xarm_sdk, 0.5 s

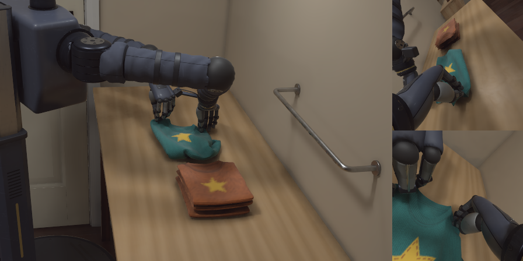R 549 -165 17, 0 0 -100, 72 69 0, 0, tips 15 40 124, 22 51 125, 4 50 126, -12 47 121, -28 49 109. L 418 -75 59, 1 0 -100, 17 98 0, 0, tips 15 -37 125, 22 -50 126, 5 -51 126, -13 -47 121, -28 -49 110. Camera -617 -1355 864, 62 64 -46, 75 -66 7
right.set_servo_cartesian([549.4, -165.0, 16.9, 179.8, 0.1, 133.5])
right.set_gripper_position(0)
right.move_thumb(15.0, 40.1, 123.9)
right.move_index(21.8, 51.2, 125.5)
right.move_middle(3.8, 49.9, 126.1)
right.move_ring(-12.2, 46.9, 121.2)
right.move_little(-27.5, 48.8, 109.4)
left.set_servo_cartesian([418.4, -75.3, 58.8, -179.8, 0.4, 170.0])
left.set_gripper_position(0)
left.move_thumb(14.7, -37.3, 125.5)
left.move_index(21.6, -50.4, 125.7)
left.move_middle(5.4, -50.7, 125.5)
left.move_ring(-12.6, -46.7, 121.2)
left.move_little(-27.8, -49.5, 109.6)

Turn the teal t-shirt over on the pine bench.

right.set_servo_cartesian([553.4, -160.3, 46.2, 179.9, 0.0, 133.4])
right.move_thumb(21.6, 82.4, 97.8)
right.move_index(18.5, 27.7, 113.1)
right.move_middle(5.4, 35.0, 117.3)
right.move_ring(-12.2, 46.7, 121.1)
right.move_little(-27.7, 49.2, 109.3)
left.set_servo_cartesian([421.4, -75.3, 78.6, -179.8, 0.4, 170.0])
left.move_thumb(22.0, -85.6, 95.9)
left.move_index(17.8, -24.0, 111.4)
left.move_middle(4.9, -37.2, 117.6)
left.move_ring(-12.6, -46.5, 121.1)
left.move_little(-27.8, -50.3, 109.6)
